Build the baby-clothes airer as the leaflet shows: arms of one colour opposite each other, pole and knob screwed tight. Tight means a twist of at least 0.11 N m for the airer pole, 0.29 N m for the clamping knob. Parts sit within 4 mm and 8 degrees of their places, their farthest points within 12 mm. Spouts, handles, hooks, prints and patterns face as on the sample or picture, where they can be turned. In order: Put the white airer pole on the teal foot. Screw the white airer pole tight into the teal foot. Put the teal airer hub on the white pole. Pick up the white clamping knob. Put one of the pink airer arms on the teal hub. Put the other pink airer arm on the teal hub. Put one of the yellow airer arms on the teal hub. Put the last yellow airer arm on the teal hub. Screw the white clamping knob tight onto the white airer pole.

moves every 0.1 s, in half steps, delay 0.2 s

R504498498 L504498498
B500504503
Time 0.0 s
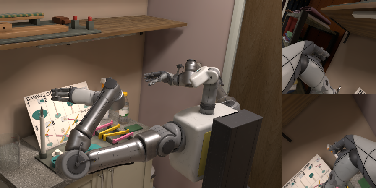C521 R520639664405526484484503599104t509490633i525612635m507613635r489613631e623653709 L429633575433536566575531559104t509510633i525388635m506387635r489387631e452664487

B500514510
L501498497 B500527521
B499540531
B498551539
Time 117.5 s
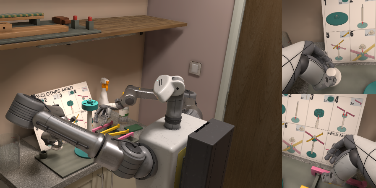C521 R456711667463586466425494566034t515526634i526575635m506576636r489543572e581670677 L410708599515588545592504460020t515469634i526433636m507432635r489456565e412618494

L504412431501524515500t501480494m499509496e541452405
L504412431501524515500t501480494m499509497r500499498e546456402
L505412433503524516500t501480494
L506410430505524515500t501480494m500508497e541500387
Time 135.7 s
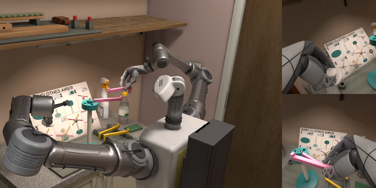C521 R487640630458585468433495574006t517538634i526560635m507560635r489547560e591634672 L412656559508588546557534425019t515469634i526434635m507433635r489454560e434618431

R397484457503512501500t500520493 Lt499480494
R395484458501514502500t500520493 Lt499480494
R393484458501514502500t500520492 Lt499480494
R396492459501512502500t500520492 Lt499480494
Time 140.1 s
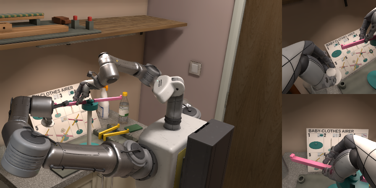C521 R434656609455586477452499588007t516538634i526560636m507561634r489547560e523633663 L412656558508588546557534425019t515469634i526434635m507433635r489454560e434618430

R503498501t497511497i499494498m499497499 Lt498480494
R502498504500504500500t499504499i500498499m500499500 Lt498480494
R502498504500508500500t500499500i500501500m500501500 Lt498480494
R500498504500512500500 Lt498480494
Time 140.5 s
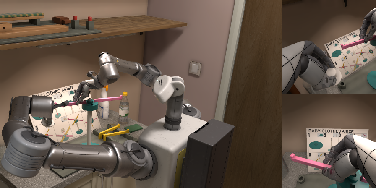C521 R434656610455586477452499588007t516537634i526560636m507561635r489547560e524633663 L412656559508588546557534425019t515469634i526434635m507433635r489454560e434618430

R499498507500516500500t500499500m500501500 Lt498480494
R499498512500522500500i500501500m500501500 Lt498480494
R499498512503524501500t500498500i500503500m500503500 Lt498480494
R496496511514518506500t499494500i500508500m500507500r500499503e489466481 Lt498480494
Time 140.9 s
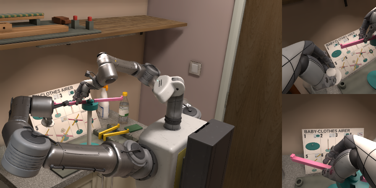C521 R433656612453586482463499593011t516535634i526562636m507562635r489547560e521631661 L412656559508588546557534425019t515469634i526434635m507433635r489454560e434618430

R494492512529508510500t499491500i500511500m500510500r500499505e494454478 Lt498480494
R494488512538502510500t498489500i500513500m500512501r500499506e495458480 Lt498480494
R494490514539500512500t498489500i500512500m500512501r500499506e491472482 Lt498480494
R494492519539500512500t499493500r500499505e489488486 Lt498480494
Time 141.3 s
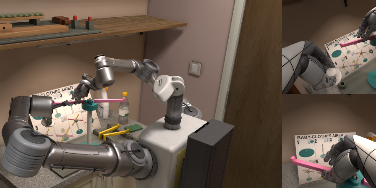C521 R431655614448585498471485595026t515529634i526571636m507570635r489546564e520625658 L412656559508588546557534425019t515469634i526434635m507433635r489454560e434618430

R493494523537500513500r500498504e492498493 Lt498480494
R495496531526496507500r500499503e508506507 Lt498480494
R495498536511492504500 Lt498480494
R500498536503490501500t500501500 Lt498480494
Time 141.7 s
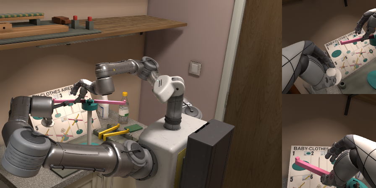C521 R429654619441578519473458587044t514520634i526580636m507580636r489544570e518621655 L412656559508588546557534425019t515469634i526434635m507433635r489454560e434618430

R503496530501488502500 Lt498480494
R503482516 Lt498480494
R505468506498496501500 Lt498480494
R525456506496496500500 Lt498480494
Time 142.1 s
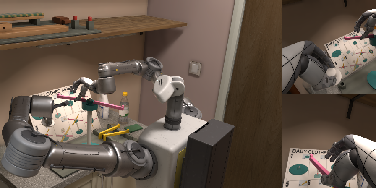C521 R428653626439577517467456583044t514521634i526581636m507581636r489544571e524623660 L412656559508588546557534425019t515469634i526434635m507433635r489454560e434618430

R553454517491494500500 Lt498480494
R581464530488492499500 Lt498480494
R598480537486492498500 Lt498480494
R598508541485492496500 Lt498480494
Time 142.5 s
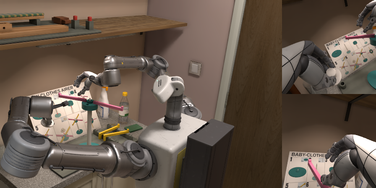C521 R434645628439578512464459584044t514521634i526581636m507581636r489544571e532620663 L412656558508588546557534425019t515469634i526434635m507433635r489454560e434618430

R589536541486494494500 Lt498480494
R575562539489496492500 Lt498480494
R562578537491498491500 Lt498480494
R553588532491498491500 Lt498480494
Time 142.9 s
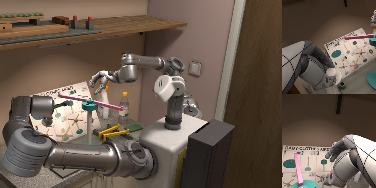C521 R454651637441581501459469586044t514521634i526581636m507581636r489544571e559625672 L412656559508588546557534425019t515469634i526434635m507433635r489454560e434618430

R548592530491498491500 Lt498480494
R542596526489498492500 Lt498480494
R536598525489498492500 Lt498480494
R534598524488496493500 Lt498480494
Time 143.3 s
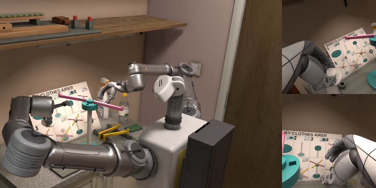C521 R463667642445584496456476587044t514521634i526581636m507581636r489544571e570631674 L412656559508588546557534425019t515469634i526434635m507433635r489454560e434618430

R534598524487496491500 Lt498480494
R536600525488498490500e540528501 Lt498480494
R535598523489498492500 Lt498480494
R529590519490498494500 Lt498480494
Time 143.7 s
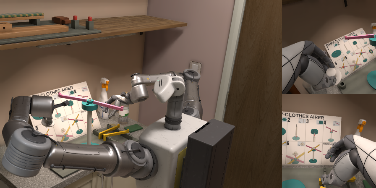C521 R470688647451586487453486587044t514521634i526581636m507581636r489544571e580639676 L412656559508588546557534425019t515469634i526434635m507433635r489454560e434618430

R522580514491498495500 Lt498480494
R513564509 Lt498480494m499507498
R508544503499500498500 Lt498480494
R504522500 Lt498480494
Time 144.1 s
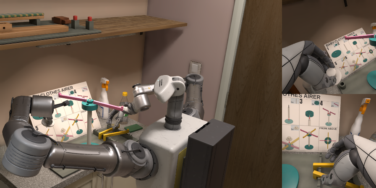C521 R475708650454587480451494587044t514521634i526581636m507581636r489544571e587646676 L412656559508588546557534425019t515469634i526434635m507433635r489454560e434618430

Lt498480494m500507497
Lt497480494
Lt497480494
Lt497480493
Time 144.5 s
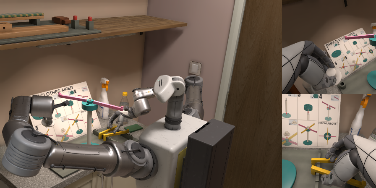C521 R476711650455587481451494587044t514521634i526581636m507581636r489544571e587648676 L412656559508588546557534425019t515469634i526434635m507433635r489454560e434618430

Lt497480494
R499498498 Lt497480494
R498498496 Lt497480494
Lt497480494
Lt497480494
Lt497480494
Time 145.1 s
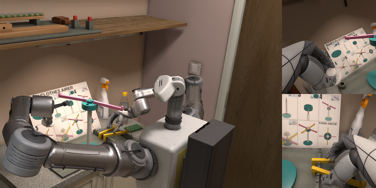C521 R476711650455587481451494587044t514521634i526581636m507581636r489544571e586648676 L412656559508588546557534425019t515469634i526434635m507433635r489454560e434618430

Lt497480494
R502502499t501504500i500496500m500496500 Lt497480494
R502512499t501507500i500492500m500494500 Lt497480494
R503522501t502510500i500494500 Lt497480494
R505530502t501505500i500494500m500494500 Lt497480494
R505532502t501504500i500495500m500494500 Lt497480494
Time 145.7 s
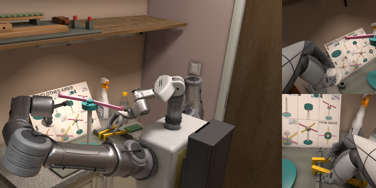C521 R475712650455587481451494587034t514525634i526575636m507576636r489544571e586648676 L412656559508588546557534425019t515469634i526434635m507433635r489454560e434618430

R505528502t500502499i500497499m500497499 Lt497480494
R503518501t501509498i499494499m499495498r500500498 Lt497480494
Rt500501500i500499500m500499500r500499500 Lt497480494
Rt500504499i499497499m500497499 Lt497480494
